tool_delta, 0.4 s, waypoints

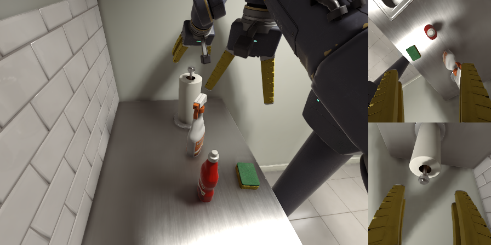R 35 236 664, -12 79 60, -98 0 -19, 92. L 142 214 369, 0 100 0, -93 0 38, 110. Camera 1486, 3 65 76, 100 -5 0

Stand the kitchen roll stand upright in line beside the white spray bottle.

R492512480500500500517 L500500500
